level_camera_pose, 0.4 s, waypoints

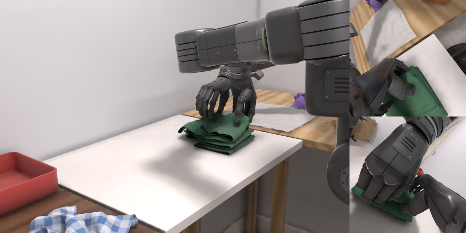R 120 346 1227, -24 90 -36, -50 -43 -75, 43, tips 15 18 124, 21 76 125, 4 76 125, -13 76 122, -27 78 110. L 201 347 1174, -25 90 -36, -50 -44 -75, 43, tips 15 -18 124, 21 -76 125, 4 -76 125, -13 -76 122, -28 -78 109. Base. Camera 408, 0 27 96, 100 1 0
R530587557476590464450457425043t500500500i500500500m500500500r500500500l500500500 L550587544475590464450456425043t500500500i500500500m500500500r500500500l500500500 B500500500

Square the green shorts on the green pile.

R531585559480593470449464422050t500497500i500504500m500503500r500503500l500504500 L552585546479593470449464422049t500503500i500497500m500497500r500497500l500497500
